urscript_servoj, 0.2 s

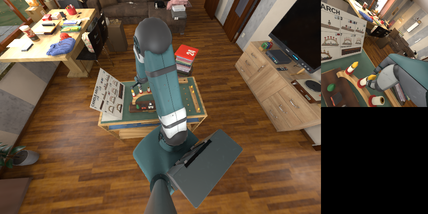R joints 14 25 128 -11 0, 535 -99 1040, 0 0 -100, 97 -23 0, 8, tips 16 31 124, 15 62 126, 6 45 70. Torso joints 775. Base. Camera -9 131 1709, 38 -31 -87, -63 -77 0
servoj([0.2368, 0.4420, 2.2364, -0.1861, -0.0053])
rq_move(234)
set_thumb([0.016, 0.031, 0.124])
set_index([0.015, 0.062, 0.126])
set_middle([0.006, 0.045, 0.070])
set_torso([0.775])
set_base([0.000, 0.000, 0.0000])

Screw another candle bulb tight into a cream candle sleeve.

rq_move(225)
set_thumb([0.010, 0.029, 0.124])
set_index([0.021, 0.064, 0.126])
set_base([0.000, 0.000, 0.0005])
